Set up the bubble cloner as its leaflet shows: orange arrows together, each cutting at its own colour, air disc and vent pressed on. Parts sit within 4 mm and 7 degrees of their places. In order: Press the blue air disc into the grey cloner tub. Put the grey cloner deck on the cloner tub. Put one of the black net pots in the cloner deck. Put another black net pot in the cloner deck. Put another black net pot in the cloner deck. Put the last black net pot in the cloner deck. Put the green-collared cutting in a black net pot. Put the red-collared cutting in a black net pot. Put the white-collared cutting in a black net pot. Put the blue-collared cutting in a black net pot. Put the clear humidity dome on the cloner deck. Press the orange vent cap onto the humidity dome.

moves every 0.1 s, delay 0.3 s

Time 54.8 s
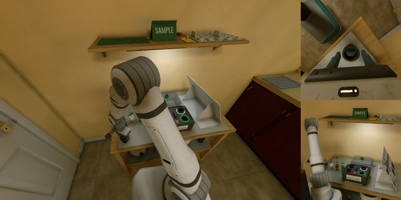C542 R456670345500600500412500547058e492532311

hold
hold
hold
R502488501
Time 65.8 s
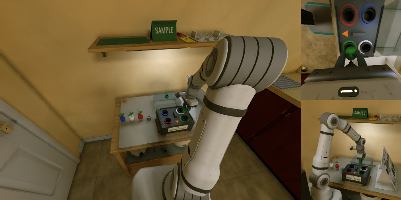C542 R566636375499600500478499598034e545519305

hold
R500510500
R499521500
R500530501
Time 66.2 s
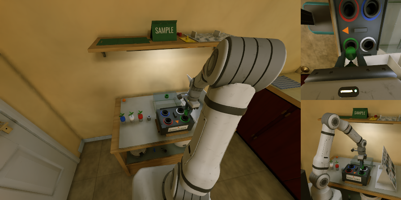C542 R567637374500600500479500598034e545519305

R500530501
R500524500
R500516500
R500508500
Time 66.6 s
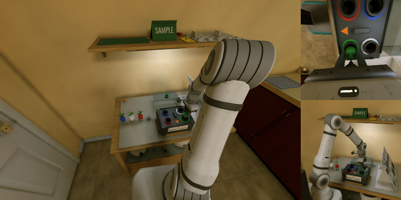C542 R567647374500600500479500598034e547522311

hold
hold
hold
R500500499500500501523
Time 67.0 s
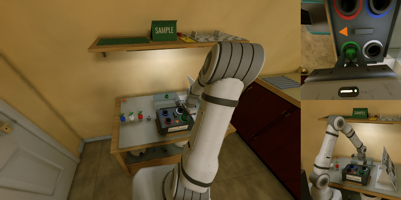C542 R567651375500600500479500598034e548524315

hold
R500500500
hold
hold
hold
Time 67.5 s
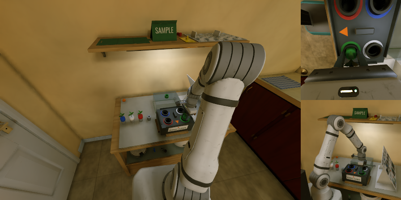C542 R567651374499600501479499598046e548524314

hold
hold
R500493500
R500483499
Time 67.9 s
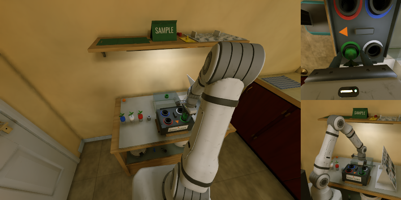C542 R567651375499600500479499598057e548524315

R500468499
R500456499
R493454501
R480463503
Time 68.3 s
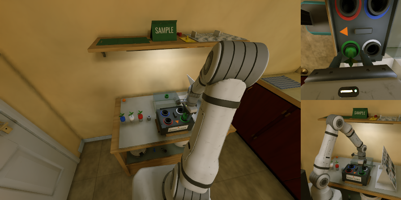C542 R567645374499600500479499598057e547522310

R464477506
R451489509
R444498510
R442503510
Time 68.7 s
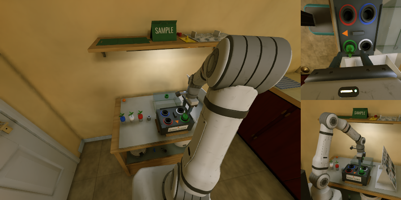C542 R560630376500600501479499598057e542518301

R442507510
R442509510
R442511510
R442513509
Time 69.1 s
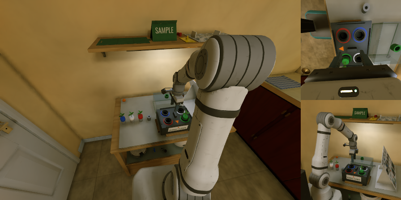C542 R537631380500600500479500598057e535518303

R443514509
R443515509
R444516510
R444518510
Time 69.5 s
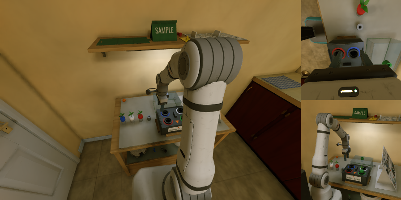C542 R512636384501600500479500598057e528521310

R446521509
R449524508
R461528506
R479534504500500501500
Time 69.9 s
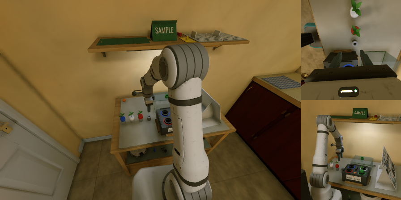C542 R493642388501600500479500598057e518526319

R493536502
R499534501
R500525500
R500513499
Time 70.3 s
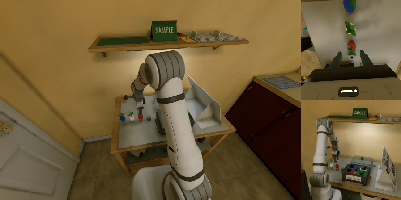C542 R482655390500600500479500598057e510533327

hold
R500499500
hold
hold
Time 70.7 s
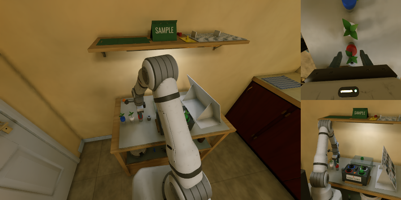C542 R482662390500600500479500598057e508536330

hold
R500506501500500500494
R499512502
R499516502
R500513501500500500494
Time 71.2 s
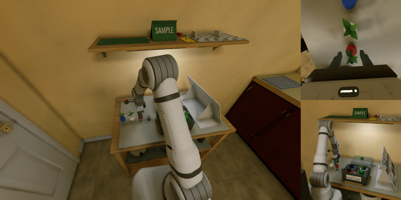C542 R482662390500600500479500598057e508536331

R500507499
R501502499500500500494
hold
R500500500500500500494
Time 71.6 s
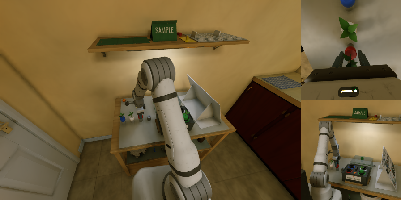C542 R482667390500600500479500598045e507539333

hold
hold
hold
hold
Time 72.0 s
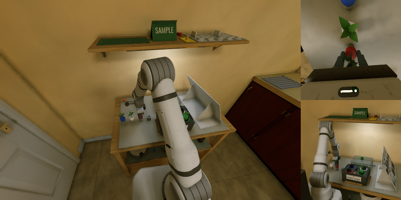C542 R482668390500600500479500598036e507539334

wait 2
R500490500500500500497
R501479500500501500496
R505465498500504500508
R512459495500507500500
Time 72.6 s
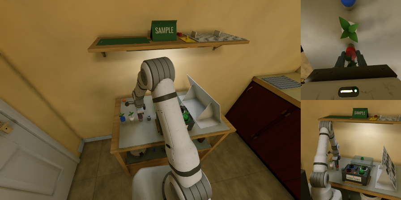C542 R482667390500600500479500598034e507539333

R524459491500510500490
R534464487500513500500
R541471484500514500500
R528482488500509500500
